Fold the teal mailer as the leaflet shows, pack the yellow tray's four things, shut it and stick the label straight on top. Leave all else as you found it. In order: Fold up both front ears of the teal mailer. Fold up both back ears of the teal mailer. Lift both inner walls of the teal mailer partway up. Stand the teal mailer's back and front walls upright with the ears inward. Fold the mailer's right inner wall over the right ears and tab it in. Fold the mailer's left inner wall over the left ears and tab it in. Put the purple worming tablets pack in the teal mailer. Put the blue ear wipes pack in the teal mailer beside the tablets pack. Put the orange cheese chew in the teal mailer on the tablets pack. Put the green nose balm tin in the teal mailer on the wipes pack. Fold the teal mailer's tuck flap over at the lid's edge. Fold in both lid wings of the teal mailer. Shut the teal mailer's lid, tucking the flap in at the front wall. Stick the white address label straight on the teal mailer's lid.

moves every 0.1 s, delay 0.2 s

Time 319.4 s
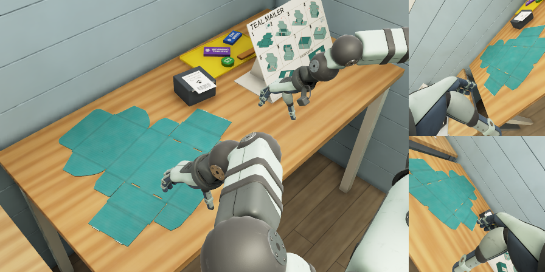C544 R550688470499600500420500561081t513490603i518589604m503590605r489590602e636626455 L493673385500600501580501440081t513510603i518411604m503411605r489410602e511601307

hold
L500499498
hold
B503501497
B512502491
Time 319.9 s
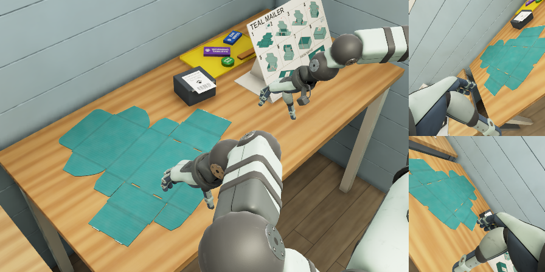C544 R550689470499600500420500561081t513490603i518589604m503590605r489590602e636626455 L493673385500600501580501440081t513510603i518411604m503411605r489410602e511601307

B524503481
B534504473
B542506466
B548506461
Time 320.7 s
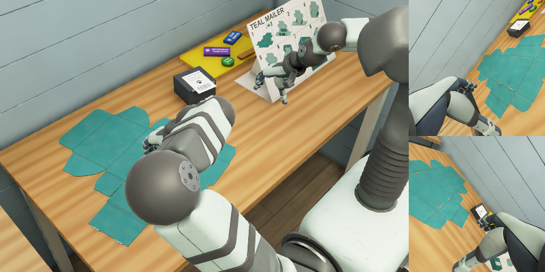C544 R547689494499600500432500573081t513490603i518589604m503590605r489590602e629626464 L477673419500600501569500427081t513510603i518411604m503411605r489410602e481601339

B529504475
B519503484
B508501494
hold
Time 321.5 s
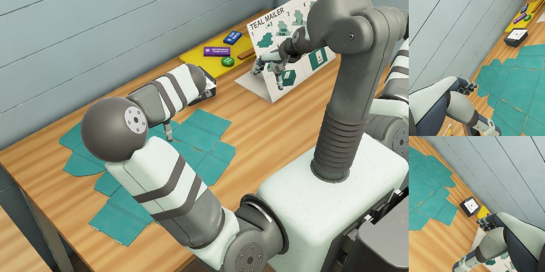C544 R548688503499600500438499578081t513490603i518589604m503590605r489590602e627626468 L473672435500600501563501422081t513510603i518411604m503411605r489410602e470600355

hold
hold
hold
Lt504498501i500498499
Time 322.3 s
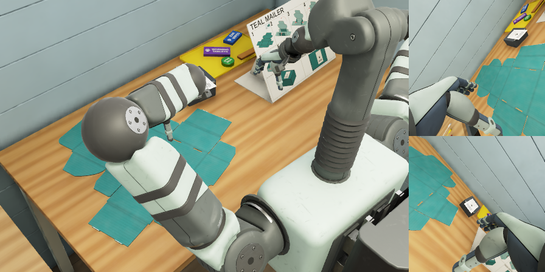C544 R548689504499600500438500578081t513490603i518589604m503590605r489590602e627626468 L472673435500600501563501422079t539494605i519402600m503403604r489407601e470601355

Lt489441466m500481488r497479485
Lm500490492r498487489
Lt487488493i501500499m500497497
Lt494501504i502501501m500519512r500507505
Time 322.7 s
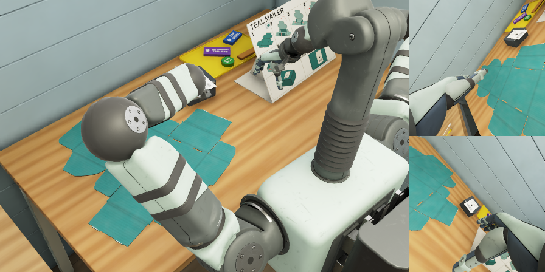C544 R548689504499600500438500578081t513490603i518589604m503590605r489590602e627626468 L472673435500600501563501422025t554418565i521384587m503376590r486381585e470601356

Lt493509511i502510508m501567511r502546519
Lt488514514i502518512m501588479r505582499
Lt481516511i502518511m501569455r506578464
Lt485511506i501511505m500529456r504546451
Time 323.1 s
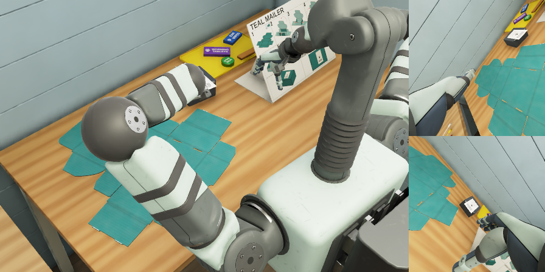C544 R548689504499600500438500578081t513490603i518589604m503590605r489590602e627626468 L472673435500600501563501422003t545420571i523391593m504418606r486406599e470601356

Lt491507504i500504501m500505479
Lt496502500i500503500
Lt499502500i500498498m500500495r500500495
Rt504502501i500502499 Li501497498m500499496r500499496
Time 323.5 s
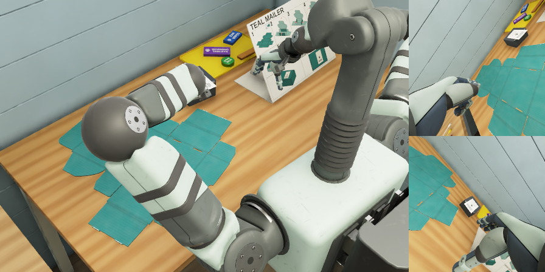C544 R548689504499600500438500578081t513490603i518589604m503590605r489590602e627626468 L472673435500600501563501422000t528433580i524411604m504467558r492469553e470601356

Rt528520501i501511495m500507499r500503499
Rt548546491i503519490m500518495r499510496
Rt546568474i504528480m500527490r497520490
Rt515576461m500526487r497523486
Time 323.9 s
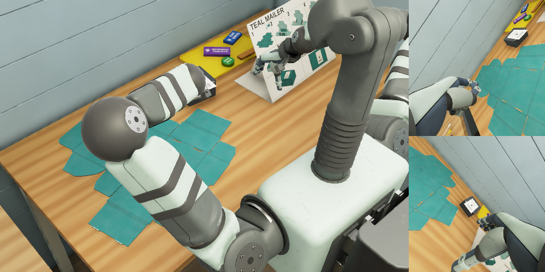C544 R548689504499600500438500578079t539506605i519598600m503597604r489593601e627626468 L472673435500600501563501422000t528434580i524411604m504466554r491469549e470601356

Rt489559466m500519488
Rm500510492r498513489
Rt488512493i501500499m501504497r499507494
Rt496498504i502499501m501484510r499496503
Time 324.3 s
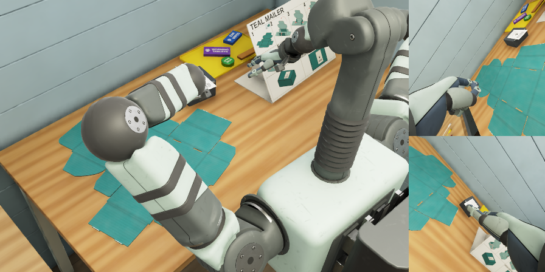C544 R548689504499600500438500578028t557579567i521616587m503623591r486615588e627626468 L472673435500600501563501422000t528434580i524411604m504466554r491469549e470601356

Rt493491511i502490508m501436513r502455518
Rt487486514i502482512m501412482r505418498
Rt480484511i502482511m501430453r506423464
Rt484489506i501489505r502454451
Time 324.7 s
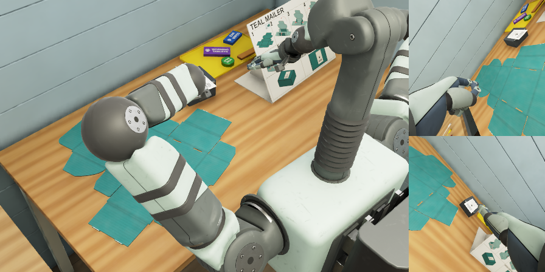C544 R548689504499600500438500578005t546580571i523609593m504586606r487595599e627626468 L472673435500600501563501422000t528434580i524411604m504466554r491469549e470601356

Rt491496500i500496501m500495475r500488467
Rt497498500i500497500r501500486
Rt499498500i500502498m500500497r500501494
R493505498500495500500t500499500i501503498 L497507499500504500500
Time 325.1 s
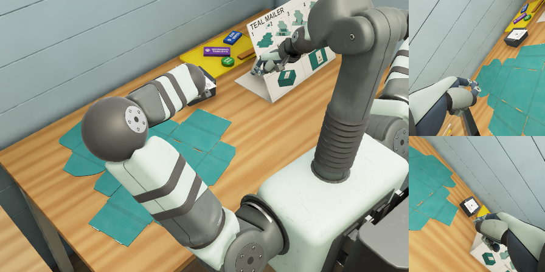C544 R548689504499600500438500578000t528568579i524590604m505534555r491531553e627626468 L472673435500600501563501422000t528434580i524411604m504466554r491469549e470601356

R481514497500487500500t500499500i501504498r500500498 L492519499500512500500
R472521496500481500500t500499500 L487529500500517500500
R468523495500478500500i500503498 L485532501500518499500
R469523495500478500500i500503498 L485532501500519499500
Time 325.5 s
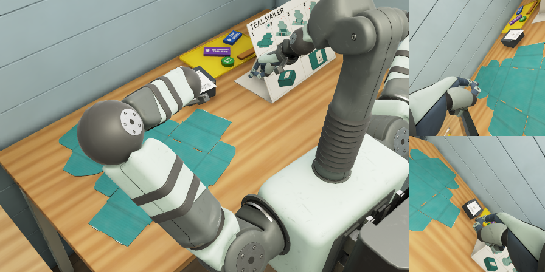C544 R543693504499600500428500570000t528566579i524589604m505534554r491532550e623627471 L470678436500600500553500416000t528434580i524411604m504466554r491469549e463605354

R471522495500479500500i500503498 L487531500501519500500
R472522495499479501500i500503498 L488531500501519500500
R471522495499478501500i501504498 L488531500500519500500
R471523495500479501500 L487531501500519500500
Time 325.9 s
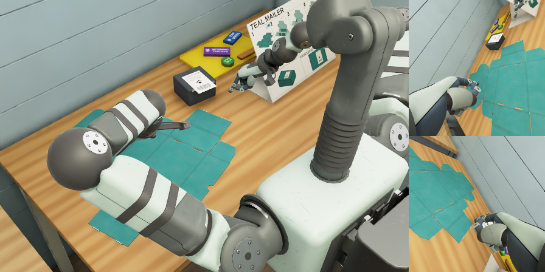C544 R528704502500600500408500540000t528565579i524589604m505534554r491532549e613630476 L463694437500600501525500403000t528434580i524411604m504466554r491469549e453617351

R470523495500479500500 L487531501500519500500
R471522496500479500500i500503498 L487531501500518500500
R471522496500479501500i500503498 L487532500501518500500e488526505
R471523495499479501500i500503498 L488531501501519500500e490525508
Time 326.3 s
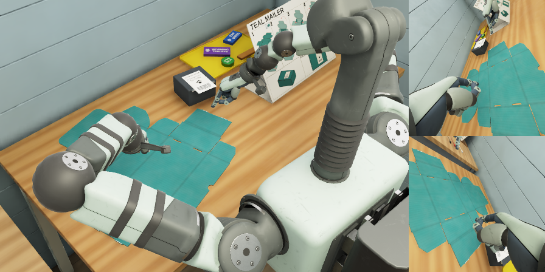C544 R516713501500600500401500513000t528565579i524589604m505534554r491532549e599634480 L458706437500600500501500400000t528434580i524411604m504466554r491469549e446627351

R471523495499479500500i500503498 L488531501500519500500e493521511
R471523496500479500500i501503498 L487531501500519500500e495521515
R472523497500479501500i501503498 L487531501500519500500
R473524497500480501500i501504498 L489532501500517500500
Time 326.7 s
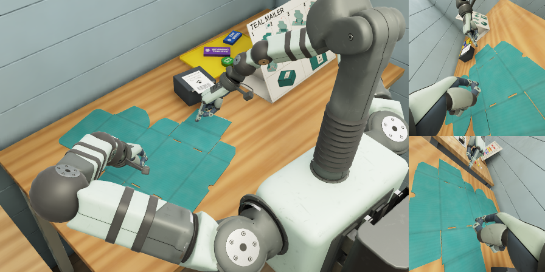C544 R504723500501600500402500481000t528565579i524589604m505534554r491532549e582642481 L452720438500600500474500404000t528434580i524411604m504466554r491469549e443637355

R476527497500482501500 L492534501501514500500
R483533497500487500500 L495536500501510500500
R492539498500494500500 L498537499500505501500
R498535498i500503498 L501532499
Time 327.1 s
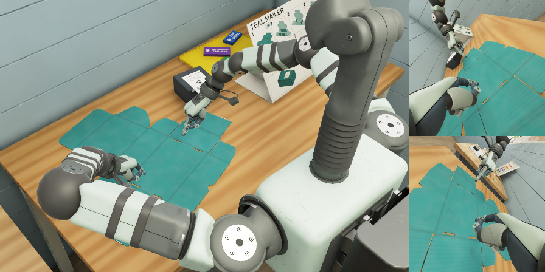C544 R492734499500600500412500453000t528565579i524589604m505534554r491532549e565655478 L447735439501600500452500412000t528434580i524411604m504466554r491469549e442646363

R502524499i500503498 L502522500
R502514500i500503498 L501514500
R502510499i500503498 L501510499
R503507498i500503498 L501507499i500497498
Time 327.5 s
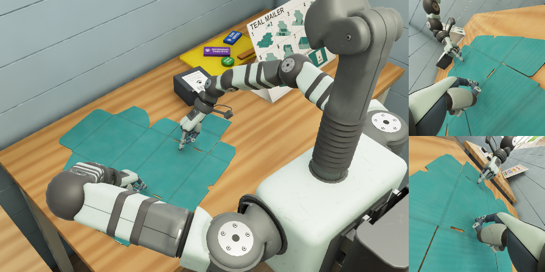C544 R491748499500600500413500451000t528565579i524589604m505534554r491532549e562665476 L447747439500600500449500414000t528434580i524411604m504466554r491469549e442653367

R504507497i500503497 Li500497498
R507507496i501503497 L502505498499501500500i500497497
R511506493500501498500 L504505497
R515504489i502500498 L506504496498502500500i500497497
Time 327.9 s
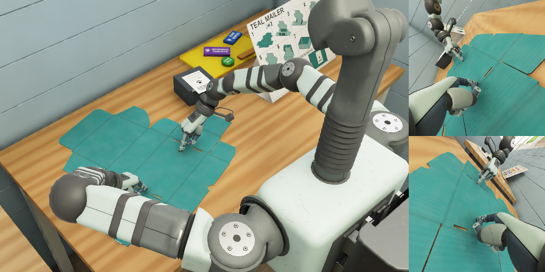C544 R492749498499600500413499451000t528565579i522593602m505534554r491532549e563665477 L447748439500600501449501414000t528434580i524409604m504466554r491469549e442654367

R519503486501501498500i502497500 L508503495498502501500i501498497
R521502485501502499500i503495501e520491509 L509502495499502501500i501500499
R523502484501502499500i503496502e522491508 L509502495499503501500i501502500
R524501484501502498500i503496502 L510501496498503501500i501501500
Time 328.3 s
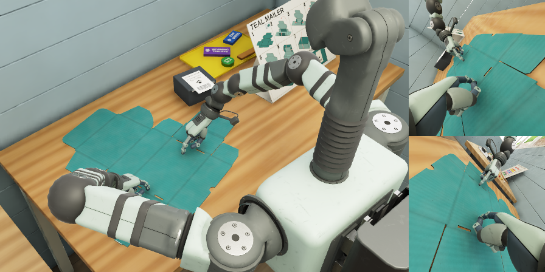C544 R497749494499600500412499453000t528565579i522596599m505534554r491532549e570661480 L449749438501600501447502415000t528434580i524406600m504466554r491469549e442654366

R524501483500502498500i504495503 L510501495498503501500
R523501483500502498500 L509501496499502501500i500501501
R522501484500502499500 L508501496499502501500
R519502486500502499500i502495502 L508501497499502501500i499502502
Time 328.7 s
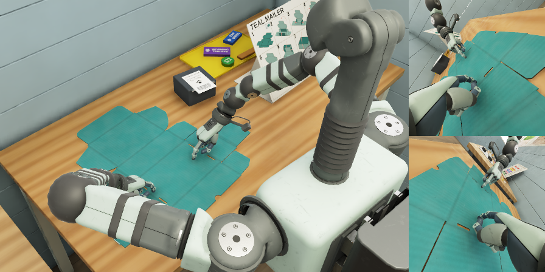C544 R505749488499600500410499457000t528565579i524595600m505534554r491532549e579656483 L452749436501600501444501417000t528434580i525406599m504466554r491469549e442653366

R516502488 L507501497499502501500
R513502491501501498500 L506502497
R510502493 L504502498499501500500
R507496495i500495502 L502496498i500503502
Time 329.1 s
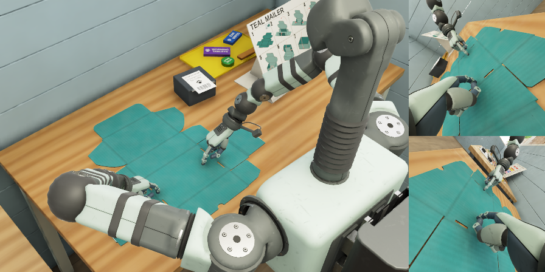C544 R512749483498600500409499460000t528565579i526594601m505534554r491532549e585654484 L455749436500600501441501419000t528434580i524406600m504466554r491469549e442652366

R504486497 L501486498e500491497
R514481499i499495502e516488500 L500480485i500504502e496487482
R535484497500500501500i499501500e536490501 L500482461501500500500i500501501
R550489495499500502500 L500487443502500499500i500499500
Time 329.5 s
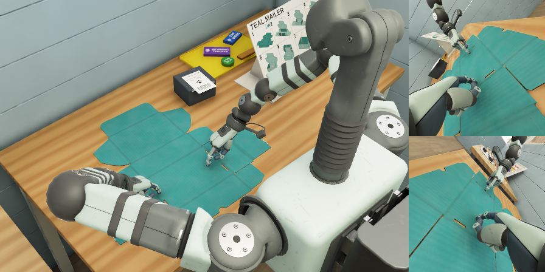C544 R514746482500600500408500460000t528565579i526590602m505534554r491532549e589650484 L456746435501600500441501420000t528434580i524408602m504466554r491469549e441649363

R554490495499500502500i499503499 L500489437503500498500
R554492495499500502500 L499492440502500498500
R553493496499500502500 L499495445502500498500
R550495497499499502500 L502504460
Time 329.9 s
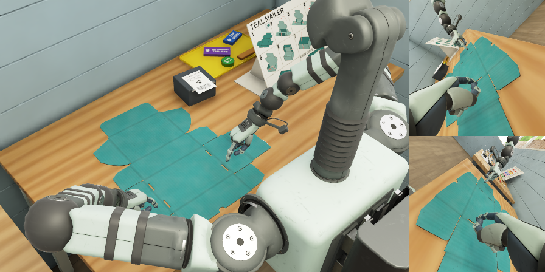C544 R538741480497600499408497460000t528565579i524592602m505534554r491532549e612647482 L456740409503600504441505419000t528434580i524408602m504466554r491469549e440645337

R544498496499499502500 L505517480
R531507496499500501500 L504520493500500500500
R513518496 L502511499
R502519496
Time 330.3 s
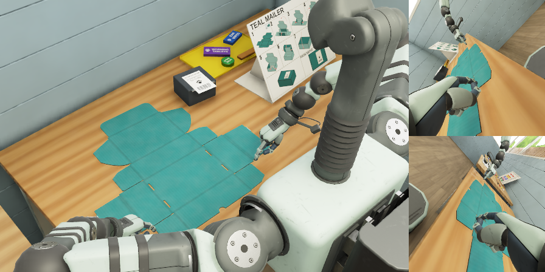C544 R556741478493600498409493460000t528565579i524592602m505534554r491532549e630648475 L457745398504600506441507420000t528434580i524408602m504466554r491469549e441649328

R500510498500500500500
hold
hold
hold
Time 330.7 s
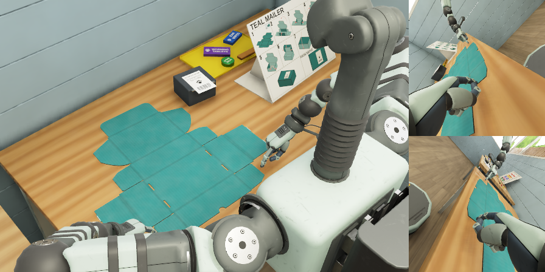C544 R556746478494600497409493460000t528565579i524592602m505534554r491532549e628650476 L457746398504600506441507420000t528434580i524408602m504466554r491469549e441649328

R500499499 L500500499
R500500500 L500501499
R501504504500499500500 L502504500
R502508507 L503508500500499499500
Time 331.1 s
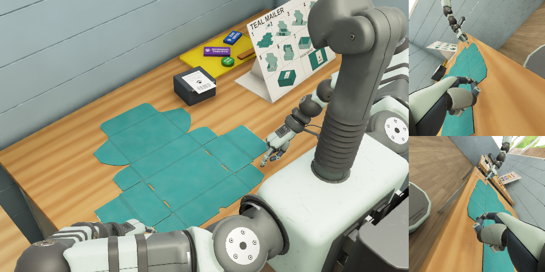C544 R557746477494600497409493460000t528565579i524592602m505534554r491532549e628650476 L457746398504600506441507420000t528434580i524408602m504466554r491469549e441649328

R502510505 L503511500
R500510501 L502511500
R498506498 L503506502e499507505
R495502495 L505501503
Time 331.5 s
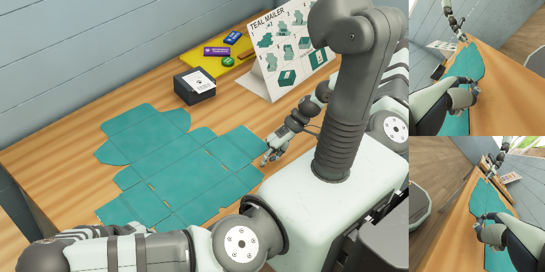C544 R557750480494600497409493459000t528565579i524592602m505534554r491532549e625652478 L458750398505600505442507419000t528434580i524408602m504466554r491469549e440651331

R494500494 L507501504
R494499494 L508501505
R497497496 L505498503i500498499
R499494497i501504499 L504496501i501496499
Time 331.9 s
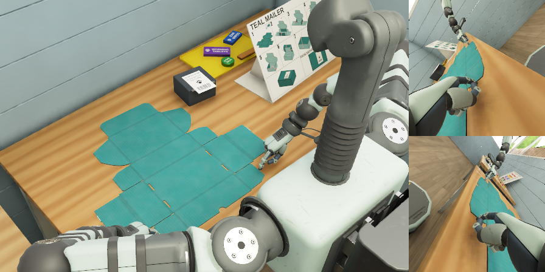C544 R555751478494600497409493459000t528565579i524590602m505534554r491532549e624652478 L459750400505600506442508419000t528434580i524411603m504466554r491469549e440652332

R499490498i501506498 L503491501i501495498
R498486497500499500500i501507498 L504486501i501492497
R497482495 L506482502i501491496
R494480493i502508498 L508479504i502490496
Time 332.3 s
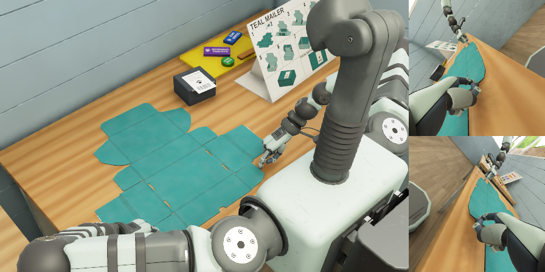C544 R554748478494600497409493459000t528565579i523587604m505534554r491532549e625651478 L460748401505600506442507419000t528434580i523414604m504466554r491469549e440650331

R491479491i502510497 L510479507
R491481491i503512495 L510481507i503488496
R502492500499500503500i503515494 L500492498502500498500i503486496
R514506510498500505500 L488505488504500497500i503485495
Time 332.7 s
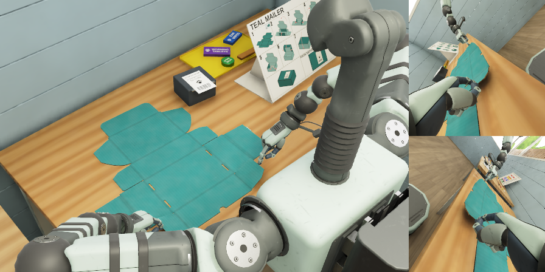C544 R551739475493600497409493459000t528565579i523585605m505534554r491532549e627647476 L463739403505600506442508419000t528434580i523415604m504466554r491469549e441646329

R516517511498500504500 L486517487504500498500i501491496
R511522508498500503500i499497501 L490522490503500498500i499502501
R506516504i499494502 L495516495i499506503
Li499506503
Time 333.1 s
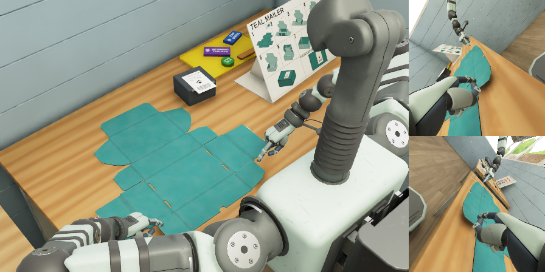C544 R556743478488599494410487459000t528565579i526599599m505534554r491532549e629651476 L459743399508599511442513419000t528434580i526401599m504466554r491469549e441651326

Ri499497501
hold
hold
hold
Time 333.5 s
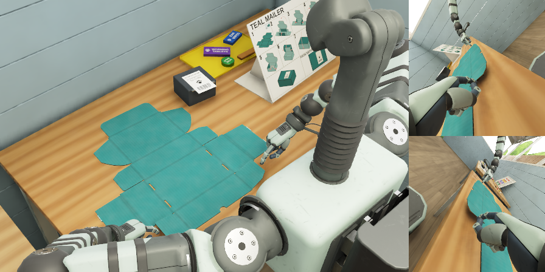C544 R556746479487599494410486459000t528565579i524592601m505534554r491532549e629652476 L458746399509599511442514420000t528434580i525407602m504466554r491469549e441652326

L500499499
R500499499
hold
L501499499
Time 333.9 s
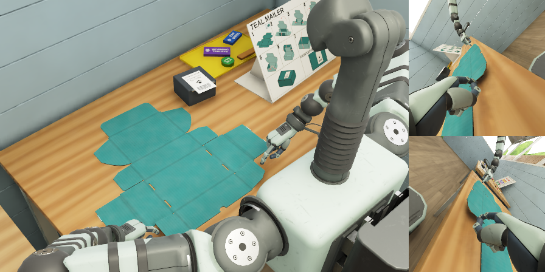C544 R556746479487599494410486459000t528565579i524592602m505534554r491532549e629652476 L458746398509599511442514420000t528434580i525407602m504466554r491469549e441651326

hold
hold
R502509501 L502508500500500501500
R502517502 L504516501
R500514500500500501500 L506513502501500500500
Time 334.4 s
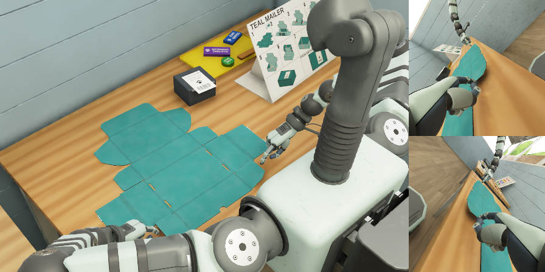C544 R557749479487599494410486459000t528565579i524592602m505534554r491532549e628652476 L459748398508599511442514420000t528434580i525407602m504466554r491469549e441652327

R496504497500500502500 L506504503502500499500
R497496496499500504500 L505497502504500498500
R498492496498500505500 L504492501505500497500
R496486495498500504500 L505486503503500497500
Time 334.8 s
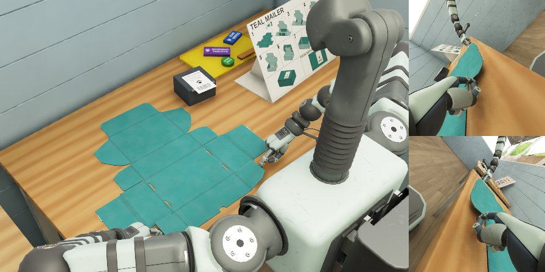C544 R555751479485599493410483459000t528565579i524592602m505534554r491532549e627655477 L461750400510599514442517420000t528434580i525407602m504466554r491469549e440654329

R492480492i500499501 L508481506
R488478489i501501500 L514478510
R484479485e502495499 L518479514500500501500e500494503
R479482481502500497500i501503499e493493503 L523482518498500502500
